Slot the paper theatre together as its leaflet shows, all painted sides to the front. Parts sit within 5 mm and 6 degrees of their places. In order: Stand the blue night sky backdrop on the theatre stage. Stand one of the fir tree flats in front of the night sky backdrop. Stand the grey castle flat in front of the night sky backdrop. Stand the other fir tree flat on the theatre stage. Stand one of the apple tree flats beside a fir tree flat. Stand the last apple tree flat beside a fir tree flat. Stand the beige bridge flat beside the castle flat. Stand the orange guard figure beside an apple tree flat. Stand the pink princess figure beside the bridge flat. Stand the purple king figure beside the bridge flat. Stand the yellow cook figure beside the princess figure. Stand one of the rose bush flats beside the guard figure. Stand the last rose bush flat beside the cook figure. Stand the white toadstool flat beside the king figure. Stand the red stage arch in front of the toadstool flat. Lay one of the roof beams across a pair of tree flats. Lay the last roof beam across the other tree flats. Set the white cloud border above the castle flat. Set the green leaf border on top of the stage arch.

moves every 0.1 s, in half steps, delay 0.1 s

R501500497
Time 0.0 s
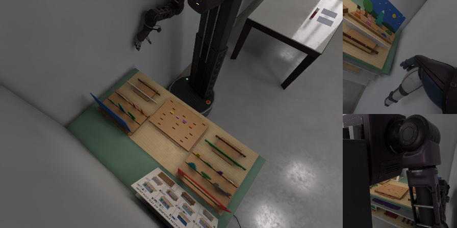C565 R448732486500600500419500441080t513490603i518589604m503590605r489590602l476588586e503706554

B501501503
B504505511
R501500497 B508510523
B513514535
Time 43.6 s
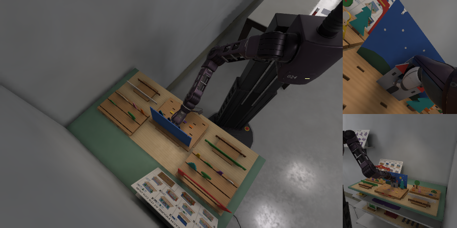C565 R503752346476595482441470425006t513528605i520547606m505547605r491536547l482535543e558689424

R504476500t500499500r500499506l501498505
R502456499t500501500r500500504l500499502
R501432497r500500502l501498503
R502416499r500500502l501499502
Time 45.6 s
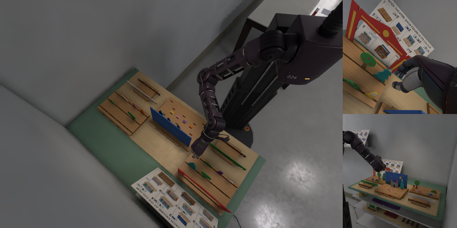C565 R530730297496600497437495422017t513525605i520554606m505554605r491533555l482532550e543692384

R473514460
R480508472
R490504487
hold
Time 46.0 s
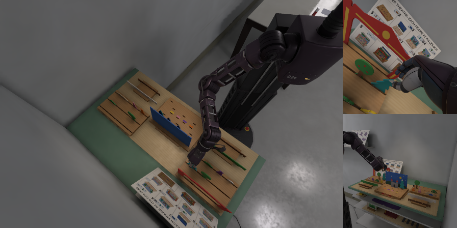C565 R525733289496600496437495422017t513525605i520554606m505554605r491533555l482532550e544692377

hold
hold
hold
hold
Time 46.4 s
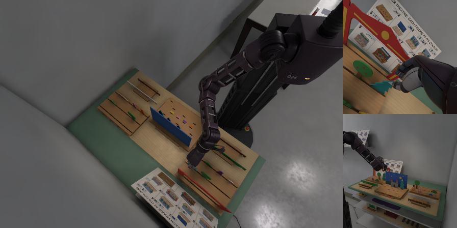C565 R525733289496600496437495422017t513525605i520554606m505554605r491533555l482532550e544692377

R501500502
hold
hold
R503498501
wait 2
R503514501
R503530501
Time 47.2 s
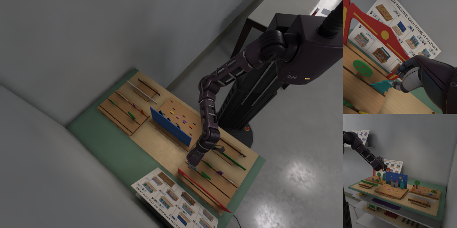C565 R525733290496600496437494422017t513525605i520554606m505554605r491533555l482532550e544692378

R503544501
R503548501
R503550501
R503546501t500505500i500494500m500495500
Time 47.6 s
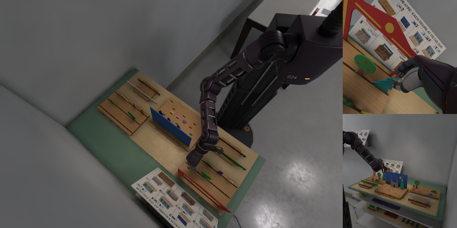C565 R525742290496600496437495422017t513525605i520554606m505554605r491533555l482532550e547694377

R503534501
R503524501t500505500i500493500m500494500
Rt500505500i500493500m500494500
Rt500505500i500493500m500494500
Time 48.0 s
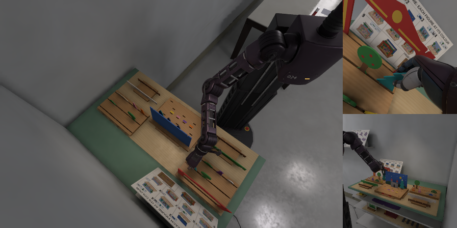C565 R525748290496600496437495422006t513529605i520548606m505549606r491533555l482532550e549696377

Rt500505500m500494500
Rt500503499m500499499
Rt501508497i499496499m500498498r500500499l500501500
Rt501513495i498495498m500497497r500500497l501501498
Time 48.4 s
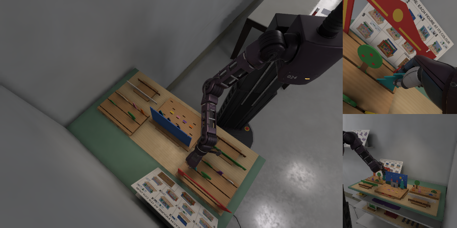C565 R525748290496600496437495422001t513531605i520543606m505545605r491533555l482532549e549696377

R502500499t501514494i498494497m500496497
Rt501514495i498492497m500494497l501500498
Rr500500498l500500498
Rr500500498
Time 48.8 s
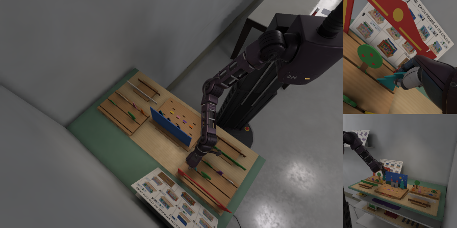C565 R525749290496600496437495422000t513532604i521544606m506545605r492533552l482533547e549696376

hold
R503488501r500500498l500500498
R503470501
R508448509e478486517
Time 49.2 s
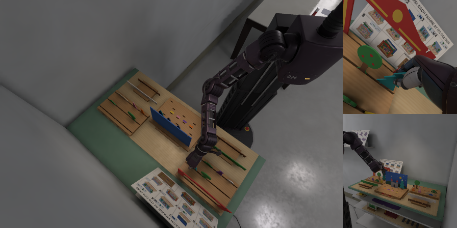C565 R525746290496600496437494422000t513532604i521544606m506544605r492533550l482533545e548695377

R516430523498500501500t502513495m499495498r500501498l500501498
R529420539
R537416553497500502500
R542418561498500504500
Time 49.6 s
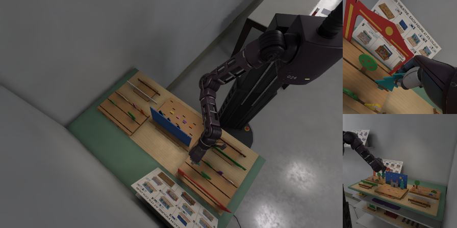C565 R529733295496600495437493422000t512532604i521543606m506545606r492534548l482534543e545693382

R539422570498500504500
R526440579498500504500m499493496r500501499l500501500
R507466593497500502500
R488490601497500502500
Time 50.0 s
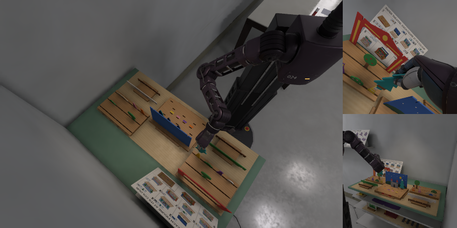C565 R535719312493599491438489423000t512532604i521543606m505545605r492535547l481535543e542688401

R478506604497500502500
R474516600498500504500e521456610
R473520594e528454602
R474524577499502503500e529464580
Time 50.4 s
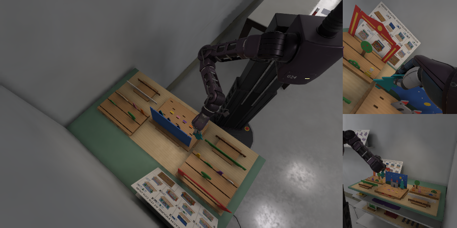C565 R529721332491599489438486423000t513532604i521543606m505545605r492535547l481535543e545679423

R476532555499502503500e527480551
R479538528e517496522
R482540505e508506502
R484540493e503514489
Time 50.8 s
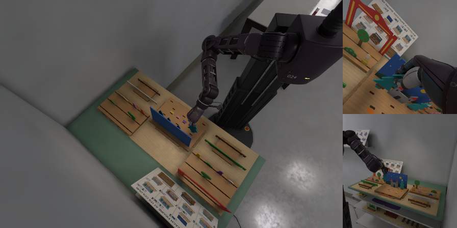C565 R525728340490599489438485423000t513532604i521543606m505545605r492535547l481535543e549677429

R487540485498500501500e502518483
R487540482t503513495m500494497r500501500
R489538481
R490534483
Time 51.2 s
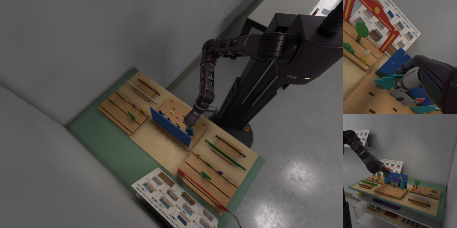C565 R522736337490599488438484423000t513532604i521543606m505545605r492535547l481535543e550680427

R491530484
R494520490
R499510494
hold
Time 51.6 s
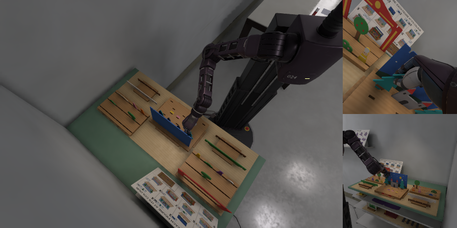C565 R520740335490599487438484423000t513532604i521543606m506545605r492536547l481535543e550684423

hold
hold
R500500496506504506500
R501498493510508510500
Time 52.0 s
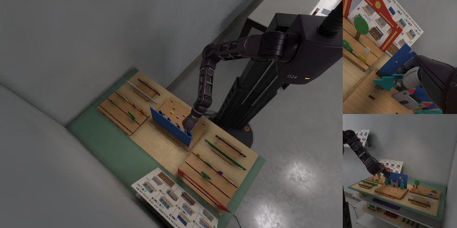C565 R520740335488599489437484424000t513532604i521543606m506545605r492536547l481535543e550684422

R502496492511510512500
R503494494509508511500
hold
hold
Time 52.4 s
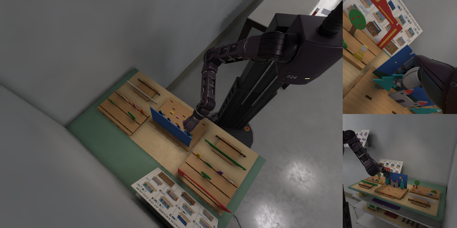C565 R520740334481598495435484426000t513532604i521543606m506545605r492536547l481535543e552688420

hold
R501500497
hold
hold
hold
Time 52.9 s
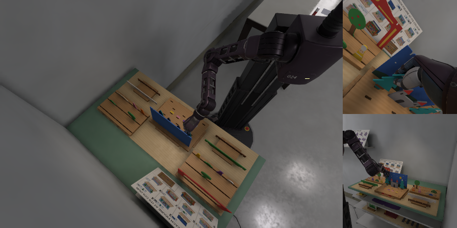C565 R519740334481598495435484426000t513532604i521543606m506545605r492536547l481535543e552688420

hold
R500500500
R500502500
R500504500t503514495
R502508499
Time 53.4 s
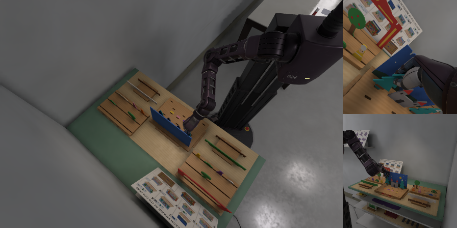C565 R519740334481598495435484426000t513532604i521543606m506545605r492536547l481535543e552688420

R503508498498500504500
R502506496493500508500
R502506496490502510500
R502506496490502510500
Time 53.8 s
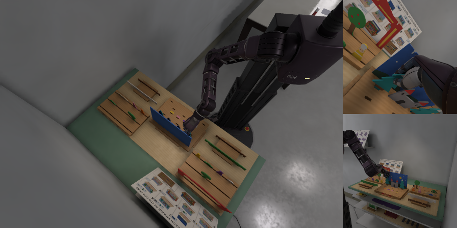C565 R519742334477597491435478427000t513532604i521543606m506545605r492536547l481535543e556690420

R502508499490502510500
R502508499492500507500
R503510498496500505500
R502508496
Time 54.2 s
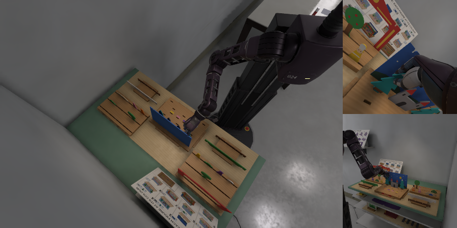C565 R519743334472595487436471429000t513532604i521543606m506545605r492536547l481535543e561693420

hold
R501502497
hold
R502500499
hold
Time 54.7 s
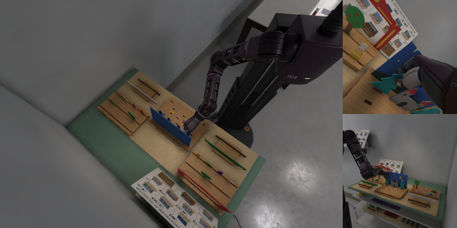C565 R519744334472595487436471429000t513532604i521543606m506545605r492536547l481535543e562693420

Rt502507498i499496499m499497499
R502498499t500501500i500499500m500499500
Rt500498500i500502500m500502500
R503498501t500496500i500506501m500504500
R504496500t500494499i500511500m500507499r500500501l500500501
R504494500t500494500i499508498r500499504l501498504
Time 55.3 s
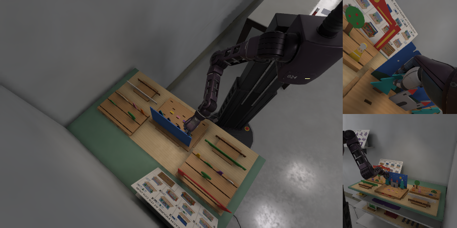C565 R519744334472595487436471429006t513528605i521546607m506548606r492536547l481535543e562693421

R503486501t500498500i499506498m500503500r500499503l500499503
R503468501t500501500i499501499r500499505l501498504
R502446499l500499503
R503428498r500500503l501499503e464470513
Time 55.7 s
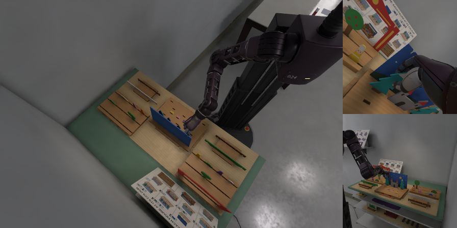C565 R520739334472595486436471429014t513526604i520553605m506552605r492534552l482533547e560691422

R509416492
R520416482501498497500r500500502
R538426465503498494500t500498500i500502500m500502500l500500501
R558446444506498490500
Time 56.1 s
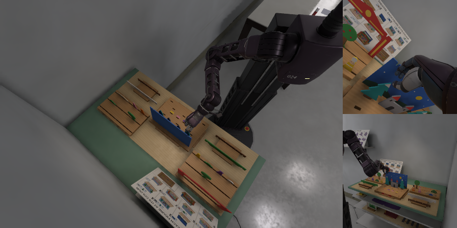C565 R522723332473595486436472428013t513526604i520552605m506552605r492534555l482533549e553687421

R562472423505496488500r500499501
R556498408507496487500
R546520403507496487500e493534394
R536532401505496488500
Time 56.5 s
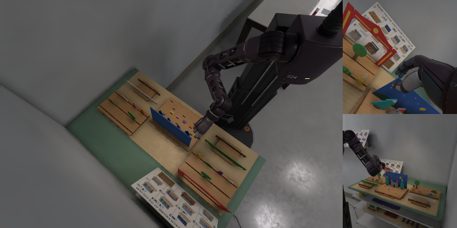C565 R534719317481598490436480426017t513525604i520554605m506554605r492534556l482533550e550694403

R530538403505496488500
R529542401505496488500
R530542403505496488500
R528540404505498488500
